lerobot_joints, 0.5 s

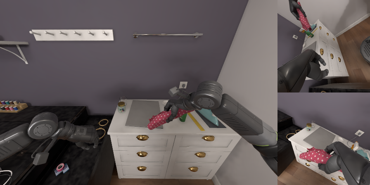R joints 74 43 -47 117 66 -91 63, 459 -124 501, -3 29 -96, 100 9 0, 26, tips 17 28 125, 21 66 126, 4 72 127, -13 61 122, -28 67 110. L joints 45 75 -38 126 93 -65 -28, 369 246 386, 16 6 -98, -34 94 0, 5, tips 15 -32 124, 16 -62 126, 6 -44 74, -10 -40 66, -21 -39 59. Torso joints 326. Base. Camera 92 4 821, 90 4 -44, 4 -100 0
{"right_j1.pos": 74.0, "right_j2.pos": 43.3, "right_j3.pos": -47.3, "right_j4.pos": 117.3, "right_j5.pos": 66.4, "right_j6.pos": -91.3, "right_j7.pos": 62.5, "right_grip.pos": 27, "right_thumb_x.pos": 16.9, "right_thumb_y.pos": 27.9, "right_thumb_z.pos": 124.6, "right_index_x.pos": 21.1, "right_index_y.pos": 65.7, "right_index_z.pos": 125.7, "right_middle_x.pos": 3.8, "right_middle_y.pos": 71.6, "right_middle_z.pos": 126.6, "right_ring_x.pos": -12.8, "right_ring_y.pos": 61.4, "right_ring_z.pos": 122.0, "right_little_x.pos": -27.7, "right_little_y.pos": 67.5, "right_little_z.pos": 110.3, "left_j1.pos": 45.1, "left_j2.pos": 74.9, "left_j3.pos": -38.0, "left_j4.pos": 126.4, "left_j5.pos": 92.8, "left_j6.pos": -64.5, "left_j7.pos": -28.5, "left_grip.pos": 6, "left_thumb_x.pos": 15.2, "left_thumb_y.pos": -32.2, "left_thumb_z.pos": 124.2, "left_index_x.pos": 15.9, "left_index_y.pos": -61.6, "left_index_z.pos": 126.0, "left_middle_x.pos": 6.1, "left_middle_y.pos": -43.6, "left_middle_z.pos": 74.2, "left_ring_x.pos": -10.0, "left_ring_y.pos": -40.3, "left_ring_z.pos": 65.7, "left_little_x.pos": -21.1, "left_little_y.pos": -39.3, "left_little_z.pos": 59.4, "t1.pos": 326.0, "forward.pos": 0.0, "left.pos": 0.0, "turn_left.pos": 0.0}

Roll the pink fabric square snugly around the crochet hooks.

{"right_j1.pos": 74.1, "right_j2.pos": 43.2, "right_j3.pos": -47.3, "right_j4.pos": 117.3, "right_j5.pos": 66.4, "right_j6.pos": -91.3, "right_j7.pos": 62.5, "right_grip.pos": 24, "right_thumb_x.pos": 17.5, "right_thumb_y.pos": 30.1, "right_thumb_z.pos": 124.3, "right_index_x.pos": 21.1, "right_index_y.pos": 64.4, "right_index_z.pos": 125.4, "right_middle_x.pos": 3.7, "right_middle_y.pos": 71.9, "right_middle_z.pos": 126.6, "right_ring_x.pos": -12.8, "right_ring_y.pos": 61.2, "right_ring_z.pos": 121.9, "right_little_x.pos": -27.5, "right_little_y.pos": 67.4, "right_little_z.pos": 110.3, "left_j1.pos": 45.1, "left_j2.pos": 74.8, "left_j3.pos": -38.0, "left_j4.pos": 126.4, "left_j5.pos": 92.8, "left_j6.pos": -64.6, "left_j7.pos": -28.5, "left_grip.pos": 6, "left_thumb_x.pos": 15.2, "left_thumb_y.pos": -31.6, "left_thumb_z.pos": 124.8, "left_index_x.pos": 15.3, "left_index_y.pos": -61.9, "left_index_z.pos": 125.2, "left_middle_x.pos": 6.3, "left_middle_y.pos": -43.5, "left_middle_z.pos": 74.2, "left_ring_x.pos": -10.1, "left_ring_y.pos": -40.3, "left_ring_z.pos": 65.5, "left_little_x.pos": -20.8, "left_little_y.pos": -39.3, "left_little_z.pos": 59.6, "t1.pos": 326.0, "forward.pos": -10.4, "left.pos": -1.1, "turn_left.pos": 0.1}
